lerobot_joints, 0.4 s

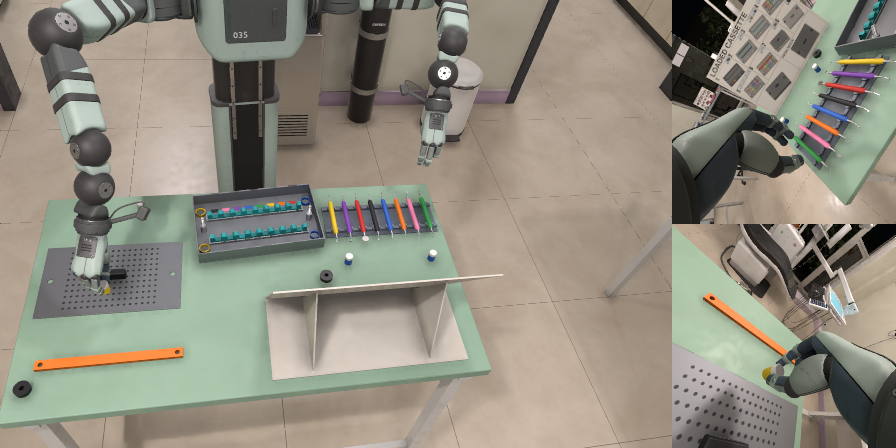R joints 108 41 36 75 32 9 -31, 619 -386 104, 1 0 -100, 93 -36 0, 5, tips 13 27 104, 13 53 105, 6 37 55, -8 36 48. L joints 105 94 71 122 50 9 -86, 413 367 152, 1 2 -100, -94 34 -1, 23, tips 12 -22 105, 20 -57 105, 5 -57 105, -8 -34 55. Torso joints 833. Base. Camera 1285 -185 1048, -60 24 -77, 25 96 11
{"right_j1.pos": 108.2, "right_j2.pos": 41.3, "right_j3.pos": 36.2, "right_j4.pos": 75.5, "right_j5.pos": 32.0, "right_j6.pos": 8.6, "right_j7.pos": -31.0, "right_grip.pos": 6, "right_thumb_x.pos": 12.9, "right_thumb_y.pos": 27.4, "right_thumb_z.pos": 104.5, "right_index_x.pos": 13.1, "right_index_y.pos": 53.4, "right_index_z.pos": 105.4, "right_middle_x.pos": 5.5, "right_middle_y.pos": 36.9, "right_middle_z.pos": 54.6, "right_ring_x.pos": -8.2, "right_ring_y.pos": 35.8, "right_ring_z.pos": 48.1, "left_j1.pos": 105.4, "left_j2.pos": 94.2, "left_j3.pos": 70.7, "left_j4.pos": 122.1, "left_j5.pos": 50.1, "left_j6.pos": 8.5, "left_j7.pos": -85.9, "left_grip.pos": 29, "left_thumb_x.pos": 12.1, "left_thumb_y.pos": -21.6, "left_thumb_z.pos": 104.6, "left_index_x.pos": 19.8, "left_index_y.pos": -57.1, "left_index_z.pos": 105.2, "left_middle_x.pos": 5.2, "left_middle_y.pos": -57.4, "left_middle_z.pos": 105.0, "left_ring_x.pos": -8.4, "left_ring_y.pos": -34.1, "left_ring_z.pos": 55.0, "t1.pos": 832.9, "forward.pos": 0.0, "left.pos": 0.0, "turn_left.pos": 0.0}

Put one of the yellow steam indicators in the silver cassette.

{"right_j1.pos": 107.3, "right_j2.pos": 40.9, "right_j3.pos": 36.2, "right_j4.pos": 73.9, "right_j5.pos": 31.5, "right_j6.pos": 7.7, "right_j7.pos": -31.3, "right_grip.pos": 0, "right_thumb_x.pos": 13.6, "right_thumb_y.pos": 35.0, "right_thumb_z.pos": 102.3, "right_index_x.pos": 13.9, "right_index_y.pos": 46.1, "right_index_z.pos": 103.2, "right_middle_x.pos": 5.5, "right_middle_y.pos": 36.9, "right_middle_z.pos": 54.5, "right_ring_x.pos": -8.2, "right_ring_y.pos": 35.8, "right_ring_z.pos": 48.0, "left_j1.pos": 105.3, "left_j2.pos": 93.2, "left_j3.pos": 70.6, "left_j4.pos": 121.8, "left_j5.pos": 50.1, "left_j6.pos": 8.9, "left_j7.pos": -85.3, "left_grip.pos": 29, "left_thumb_x.pos": 12.2, "left_thumb_y.pos": -21.4, "left_thumb_z.pos": 104.7, "left_index_x.pos": 19.9, "left_index_y.pos": -57.4, "left_index_z.pos": 105.3, "left_middle_x.pos": 5.2, "left_middle_y.pos": -57.5, "left_middle_z.pos": 105.0, "left_ring_x.pos": -8.4, "left_ring_y.pos": -34.1, "left_ring_z.pos": 55.1, "t1.pos": 832.9, "forward.pos": -34.6, "left.pos": 53.4, "turn_left.pos": -6.6}
